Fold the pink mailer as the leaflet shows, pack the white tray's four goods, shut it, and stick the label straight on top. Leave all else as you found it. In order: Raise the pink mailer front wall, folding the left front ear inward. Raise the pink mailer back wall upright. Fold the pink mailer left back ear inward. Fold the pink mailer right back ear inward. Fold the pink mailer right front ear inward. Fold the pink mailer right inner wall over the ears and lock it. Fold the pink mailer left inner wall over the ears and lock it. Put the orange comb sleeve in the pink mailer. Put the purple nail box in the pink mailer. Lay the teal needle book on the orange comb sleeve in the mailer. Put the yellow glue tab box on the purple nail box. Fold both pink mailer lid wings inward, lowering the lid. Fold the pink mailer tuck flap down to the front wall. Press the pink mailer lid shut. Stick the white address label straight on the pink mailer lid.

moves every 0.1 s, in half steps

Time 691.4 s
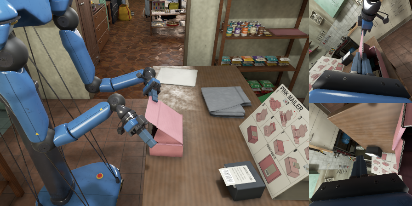C534 R497654404563558448533540585000e389649409 L496646468512517402440580506007e410647517

R531488525510440570500
R532488531511424561500
R531488534509414549500
R527488536510410535500
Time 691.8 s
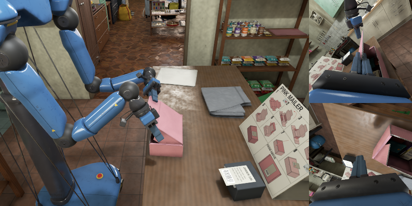C534 R504651410547586483466535587000e410645411 L496646468512517402440580506007e410647517

R521490536508408523500
R519494537507416515500
R521494541504434509500
R523500560501448506500
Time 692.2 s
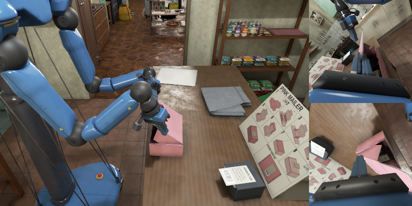C534 R509650419536592514418524551000e422641409 L496646468512517402440580506007e410647517

R528510590498454505500
R526516605496460506500
R522518596496466506500
R516522572497474503500
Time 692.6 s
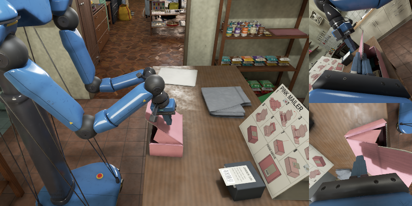C534 R513652437527594521406521525000e431637415 L496646468512517402440580506007e410647517

R513526542501486502500
R511528519500494500500
R507532506
R504528500
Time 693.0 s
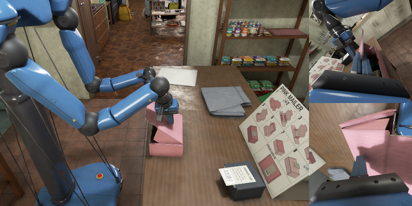C534 R516659445523595522403520515000e431636417 L496646468512517402440580506007e410647517

hold
hold
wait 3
L502498499
hold
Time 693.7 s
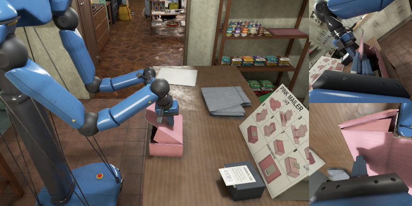C534 R517660445523595523403520515000e431636417 L496646468512517402440580506007e411647517

L502498499
hold
L502498499
hold
L500500500501500493500
L497504499499500478500
L496508500497500464500
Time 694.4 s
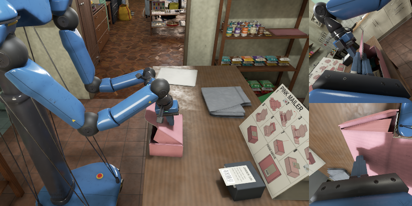C534 R517660445523595523403520515000e431636417 L496646468513515402446584506007e410647517

L496512500494500454500
L496514500494500443500
L497516499493498437500
L499518498493498433500
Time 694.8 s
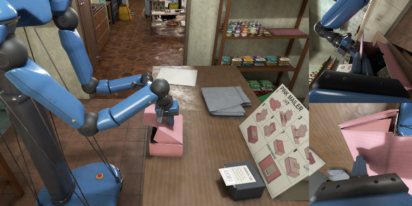C534 R517660445523595523403520515000e431636417 L495649468517505402483598502007e405648517

L502518499494500430500
L504518498494500430500
L506518499492498431500
L508516498493498433500
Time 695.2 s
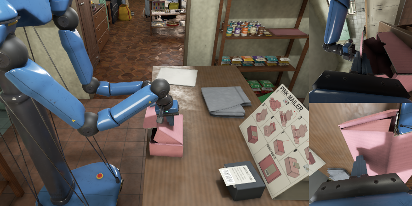C534 R517660445524595523403521515000e431636417 L495653468516492402528596497007e407648517

L510514498494498439500
L510512498495498445500
L510510498495498452500
L505502497498500477500
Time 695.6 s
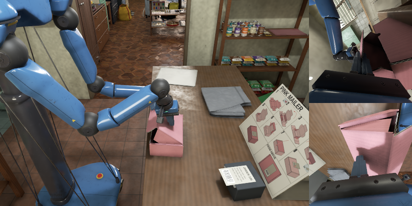C534 R517660445524595522403521515000e431636417 L497657468510481402569572493007e415647517

L497492499503500521500
L491484500506498557534
L488478499509498577500
L491480500508500569500
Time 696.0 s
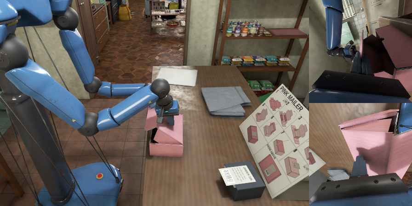C534 R517660445524595522403521515000e431636417 L496654468516490402539592497007e408648517

L496490500502500534500
L497498517500500509500
L492504550
L490506575
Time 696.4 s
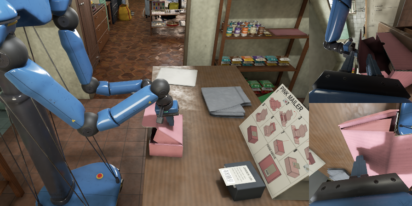C534 R517660445523595523403520515000e431636417 L494653473517494402523597498041e406648517

L492506583
R496490500 L506504574507502492500
R491460500 L533506549520504477500
R487426501503502497500 L564508524533508461460
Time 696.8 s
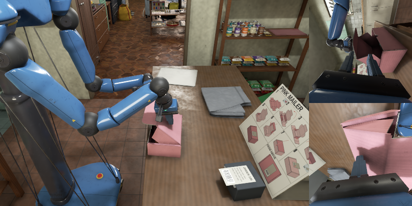C534 R516657445523595522403520515000e432636417 L496654488516499401531595504041e412647521

R483404506505502487500 L592508513544514447500
R475400514504502476500 L607510508551522439500
R463406526498504468500 L610514500551530435500
R458420539489504466540 L601524489551536433500
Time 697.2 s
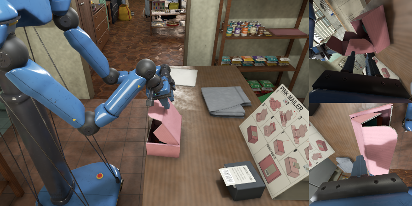C534 R510635448539589523408536518000e430637419 L518657490505529405571566524026e438637526

R462440557480504470540 L588536471551542433500
R477464570475504479540 L573548453548548436500
R501488579472506491540 L561556441543552441500
R516502574471506500540 L546560437535548451500
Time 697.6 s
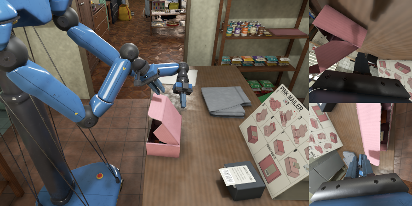C534 R505627463554584506416553512024e426636432 L535667481495561421598517507000e459622521

R519506560478506499530 L528558441524534467500
R511504539487504500500 L509552447515520480500
R503500516 L494546454
R499498503 L491534467
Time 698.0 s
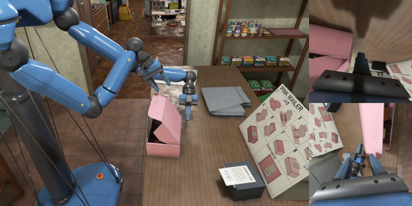C534 R508628472554584494416554509054e429632440 L539678469492571430599500490000e466614513

L495514485
R500500500500500500500
L500502500500500500500
hold
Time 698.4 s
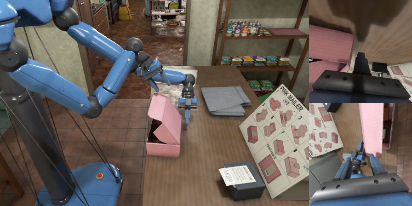C534 R508628472554584494416554509054e429632440 L538680467493571430600500490000e466614512

hold
R489518501500504500500 L492498497
R478538501499508498500 L485498496
R470546503 L480498496
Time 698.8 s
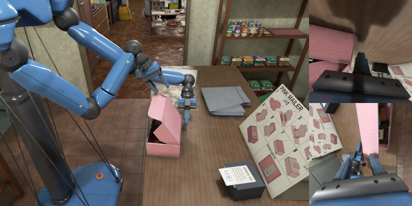C534 R506632472554584492417554511054e426634439 L537680467493571430600500490000e464617512

R469542505502502499500 L483498497
R469544505 L488500499
R473544504
R479548503
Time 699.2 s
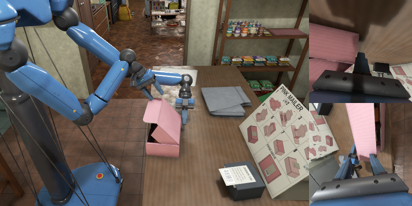C534 R499642473554584493417555512053e418639435 L534680467493571430600500490000e461620512

R488550503
R504550500
R518548496
R528544494
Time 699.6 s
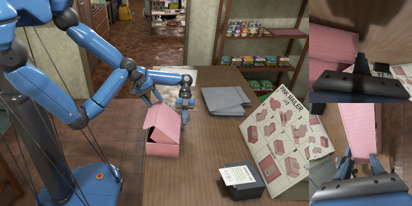C534 R500652473554584493417554512054e414641432 L534680467493571430600500490000e461620512

R531542495498500501500
R521542497502500508500
R506540499503500516500
R500538500502500523500
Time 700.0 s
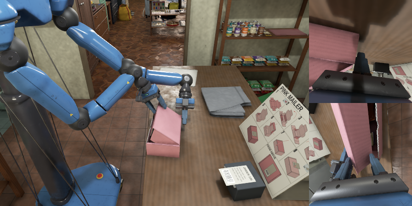C534 R503661473548587493414549513054e417640431 L534680467493571430600500490000e461620512

R497536499504500529500
R497524499505500520497
R500510500501500506496
R500504500499500503508
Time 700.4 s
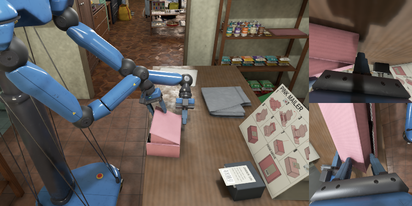C534 R503666473537593495408537513054e420639432 L534680467493571430599500490000e461620512

hold
hold
hold
hold
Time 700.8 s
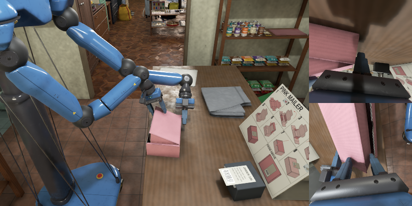C534 R503666473536593495408536513053e421638432 L534680467493571430599500490000e461620512

hold
hold
R494504501500500500531
R487508501
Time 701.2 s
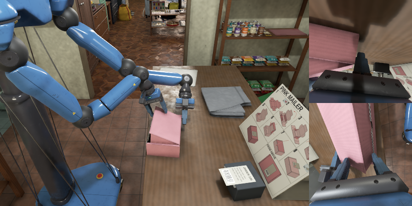C534 R502667473536593495408536513075e420639432 L534680467493571430599500490000e461620512

R483510501
R481508502500500500506
R487504501
R492504502
